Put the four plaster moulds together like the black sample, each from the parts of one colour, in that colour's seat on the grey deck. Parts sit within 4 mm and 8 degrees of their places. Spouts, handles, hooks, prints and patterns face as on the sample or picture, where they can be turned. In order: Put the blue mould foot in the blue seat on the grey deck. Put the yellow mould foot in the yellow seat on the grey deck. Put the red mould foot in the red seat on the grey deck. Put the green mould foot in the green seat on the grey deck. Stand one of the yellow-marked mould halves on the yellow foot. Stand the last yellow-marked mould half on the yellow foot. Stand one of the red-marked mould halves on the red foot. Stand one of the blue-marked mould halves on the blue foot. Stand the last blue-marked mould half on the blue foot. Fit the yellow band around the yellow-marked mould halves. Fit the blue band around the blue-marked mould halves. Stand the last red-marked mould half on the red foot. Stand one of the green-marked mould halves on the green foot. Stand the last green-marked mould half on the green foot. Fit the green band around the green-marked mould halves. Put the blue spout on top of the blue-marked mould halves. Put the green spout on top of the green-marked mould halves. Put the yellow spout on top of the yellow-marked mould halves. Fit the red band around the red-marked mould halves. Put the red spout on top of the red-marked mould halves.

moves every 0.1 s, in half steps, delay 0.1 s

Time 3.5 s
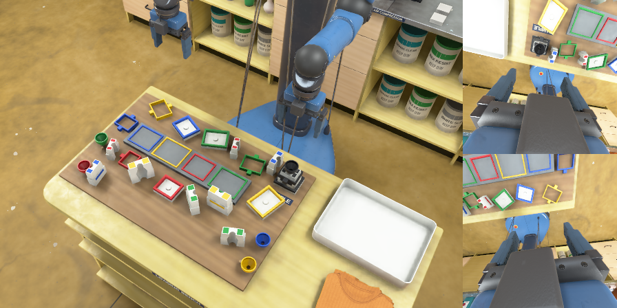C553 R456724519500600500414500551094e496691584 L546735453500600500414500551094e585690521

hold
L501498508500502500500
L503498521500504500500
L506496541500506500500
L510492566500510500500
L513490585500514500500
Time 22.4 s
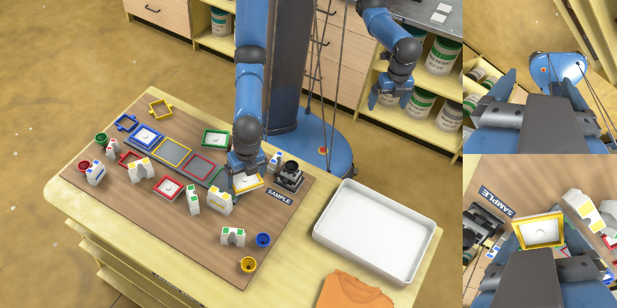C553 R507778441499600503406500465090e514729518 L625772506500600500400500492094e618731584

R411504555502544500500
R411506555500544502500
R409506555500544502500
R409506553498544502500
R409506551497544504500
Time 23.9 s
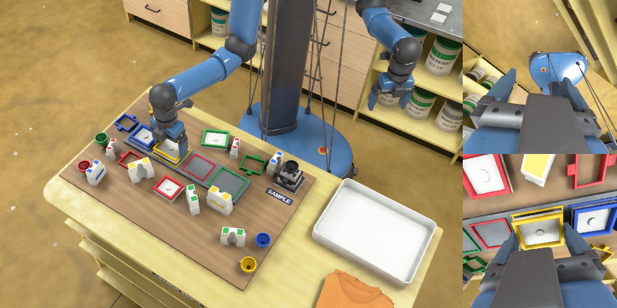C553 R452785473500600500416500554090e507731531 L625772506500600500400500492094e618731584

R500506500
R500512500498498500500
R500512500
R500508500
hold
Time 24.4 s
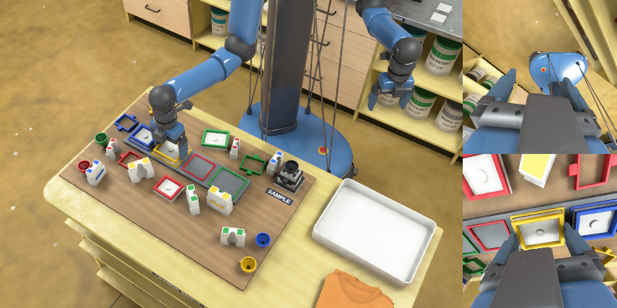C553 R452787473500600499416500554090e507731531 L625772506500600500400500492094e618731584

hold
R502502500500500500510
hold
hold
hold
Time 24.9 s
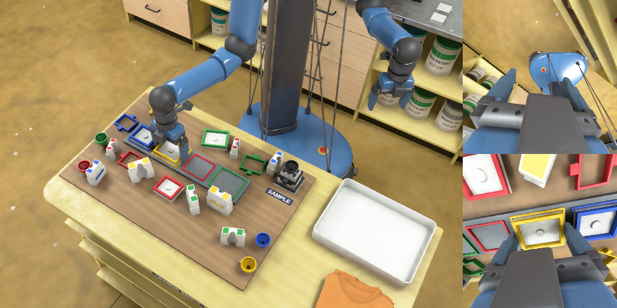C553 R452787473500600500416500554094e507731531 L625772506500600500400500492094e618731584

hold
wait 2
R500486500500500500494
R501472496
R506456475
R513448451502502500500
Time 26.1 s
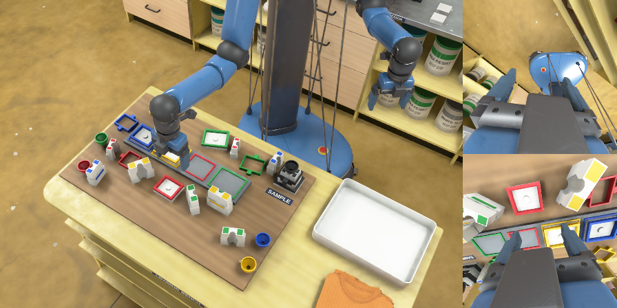C553 R456777452499600501416499555083e500728517 L625772506500600500400500492094e618731584

R481544455498502500500
R484534473
R490522486498502500500
R495510495
hold
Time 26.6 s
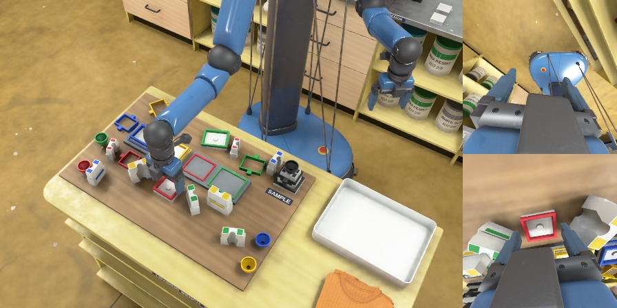C553 R452786440500600500417500556083e495723507 L625772506500600500400500492094e618731584

hold
hold
R500504502
R500510502
R502518502
R502520502500500498483
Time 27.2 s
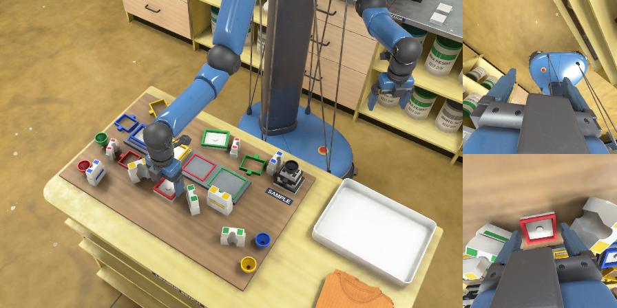C553 R452788440500600500417500556083e495723507 L625772506500600500400500492094e618731584

R500516500
R498510500
hold
R500500500
hold
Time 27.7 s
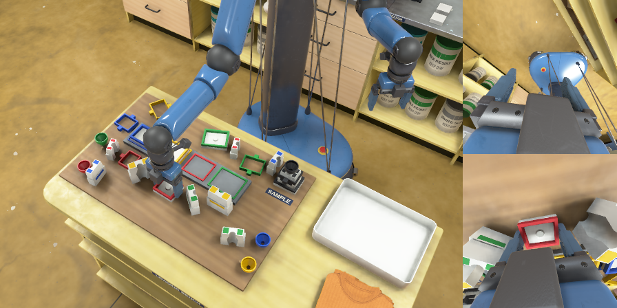C553 R452791440501600500417501556071e494723507 L625772506500600500400500492094e618731584

hold
R500500500500500502493
hold
R500500500500500500504
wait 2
R500486500
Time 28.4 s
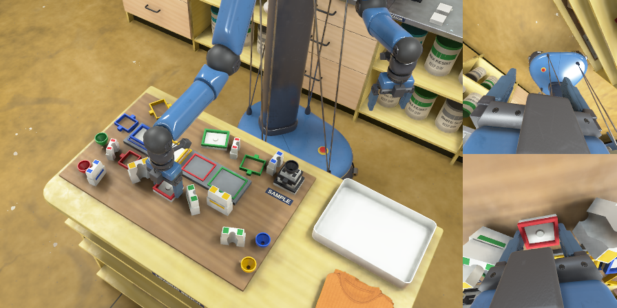C553 R452791440501600500417500556071e494723507 L625772506500600500400500492094e618731584

R503468505
R519448521501500504500
R539440538503500505500
R563460550504498503500
R581488553500496498500
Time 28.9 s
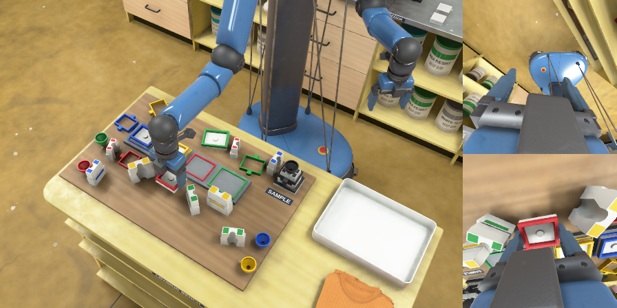C553 R456782444498600501417498556071e499726513 L625772506500600500400500492094e618731584

R575512550
R560522544498498498500
R540520530498498498500
R521514519
R509508509
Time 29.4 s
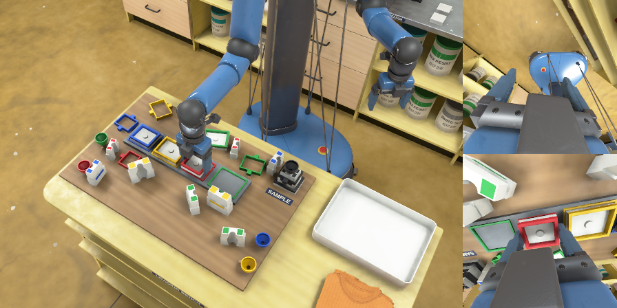C553 R474783457499600500416499554071e509731528 L625772506500600500400500492094e618731584

hold
R500498500
hold
hold
hold
R500508500498500500500
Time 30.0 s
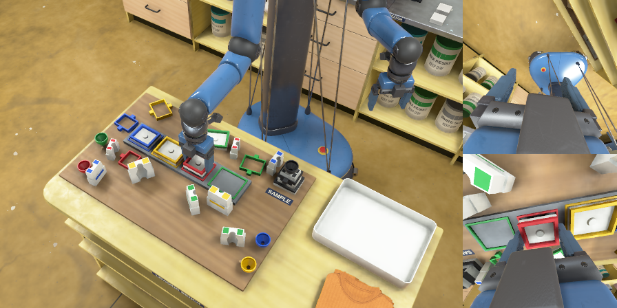C553 R475784458500600500416500554071e510731530 L625772506500600500400500492094e618731584

R500516500498500498500
R500514502
R500508500
R500504500
hold
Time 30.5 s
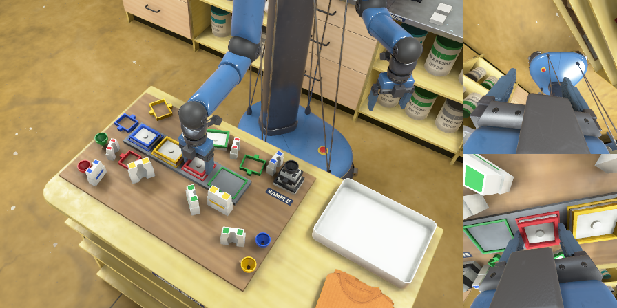C553 R475788458501600500416501554071e510731530 L625772506500600500400500492094e618731584

hold
R500502500500500500514
hold
hold
hold
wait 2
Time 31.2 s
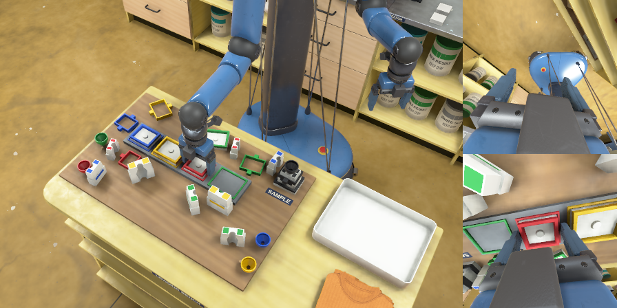C553 R475788458501600500416501554085e510731530 L625772506500600500400500492094e618731584

hold
hold
R500488500
R501478504500500500506
R506466517502494500500
R511460536508486499500
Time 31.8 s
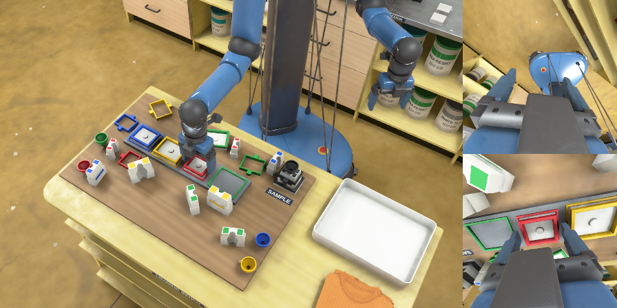C553 R475785459501600500416501554086e510731530 L625772506500600500400500492094e618731584

R519474562512474498500
R528494583517466494500
R533510586517464494500
R533518578515466494500
R531522563513474494500
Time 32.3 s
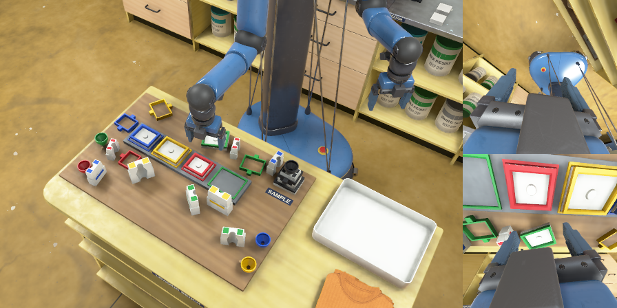C553 R481782478502599513404498528091e515732540 L625772506500600500400500492094e618731584

R527520547511480496500
R520514529507486497500
R514508516502492498500
R507504509
R502502502
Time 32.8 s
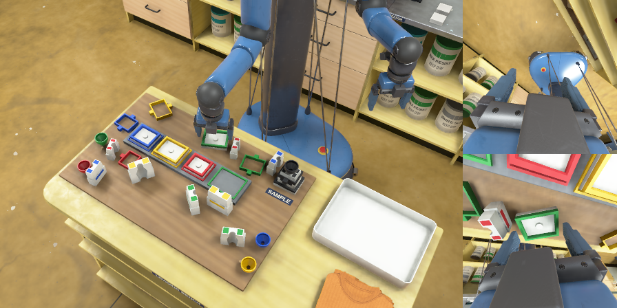C553 R487786488502598520401500514091e519731549 L625772506500600500400500492094e618731584

hold
hold
R498506500502500498500
R500512502
R500518502
R500520500502500500487
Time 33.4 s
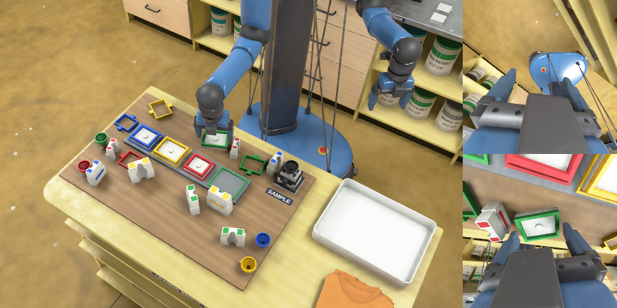C553 R487787488503598521401500514091e519731548 L625772506500600500400500492094e618731584

R500514500
R500508500
hold
hold
R500500500
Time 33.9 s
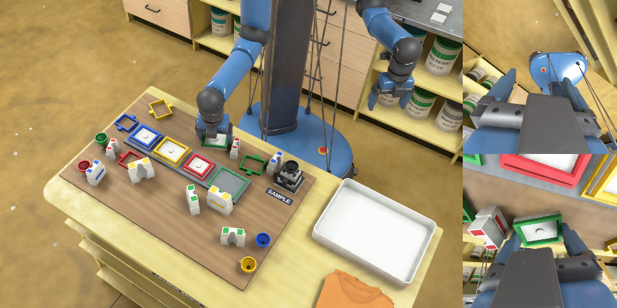C553 R487791488503598521401500514083e519731548 L625772506500600500400500492094e618731584

hold
R500500500500500500493
R500500500500500500504
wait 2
R500488500
R499472496498502500500
R489456476495504505500
R479446450490508513500
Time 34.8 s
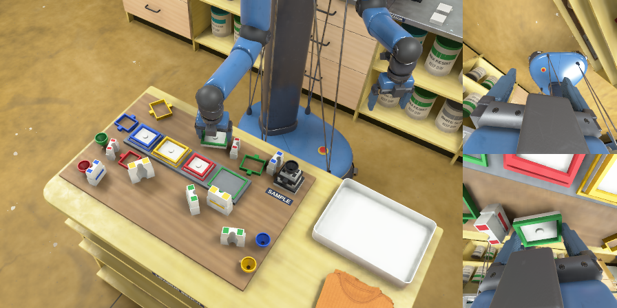C553 R486787487503598520401500515083e519732548 L625772506500600500400500492094e618731584

R479452424490516515500
R488466407490522513500
R505480402491524507500
R525490403494526501500
R542500407499528494500
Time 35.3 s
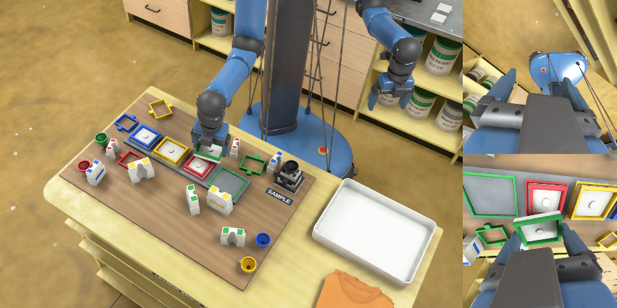C553 R485777464496599512406492533083e513732534 L625772506500600500400500492094e618731584

R549510416504526488500
R544522434504522486500
R534528451506520487500
R523524471506514489500
R513514484501508492500
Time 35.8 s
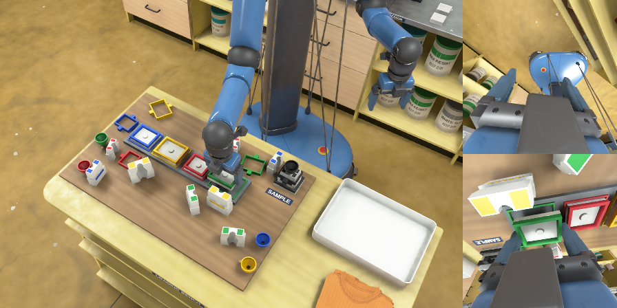C553 R496782445509598517415498553083e509728515 L625772506500600500400500492094e618731584

R505506495
hold
hold
hold
R500504500502500500500
